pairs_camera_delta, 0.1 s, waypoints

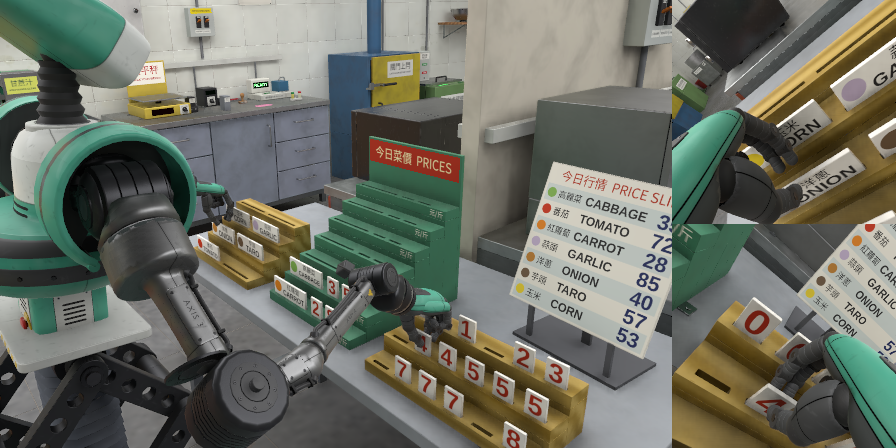R 166 211 1052, 19 87 46, 76 -43 50, 12, tips 15 34 124, 23 61 125, 6 60 125, -10 40 66, -21 40 59. L -329 -15 1625, 18 87 46, -76 42 -49, 18, tips 15 -31 124, 24 -63 125, 6 -63 125, -10 -40 66, -21 -39 59. Base. Camera 662, -3 -94 -35

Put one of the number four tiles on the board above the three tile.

R: position x=+1 y=+3 z=+1 rotation rx=-0.1 ry=-0.1 rz=+0.1 grip=-6 thumb thumb_x=+0 thumb_y=+3 thumb_z=+0 index index_x=+0 index_y=-3 index_z=+0 middle middle_x=+0 middle_y=-5 middle_z=+0 ring ring_x=+0 ring_y=+0 ring_z=+0 little little_x=+0 little_y=+0 little_z=+0 | L: position x=+0 y=+1 z=+0 rotation rx=-0.3 ry=-0.5 rz=+0.7 grip=-1 thumb thumb_x=+0 thumb_y=+0 thumb_z=+0 index index_x=+0 index_y=+0 index_z=+0 middle middle_x=+0 middle_y=+1 middle_z=+0 ring ring_x=+0 ring_y=+0 ring_z=+0 little little_x=+0 little_y=+0 little_z=+0 | base forward=+0 left=+1 turn_left=+0.0
